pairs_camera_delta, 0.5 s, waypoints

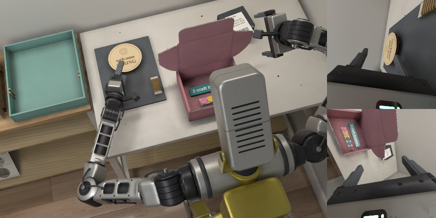R 313 -235 1291, -25 -14 96, -26 -94 -21, 110. L -161 -149 1604, 15 -81 56, 4 57 82, 75. Base. Camera 1446, -6 -43 -90

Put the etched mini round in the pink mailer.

L: position x=+3 y=+1 z=+26 rotation rx=+0.0 ry=+0.0 rz=+0.0 | base forward=+0 left=+0 turn_left=+0.0
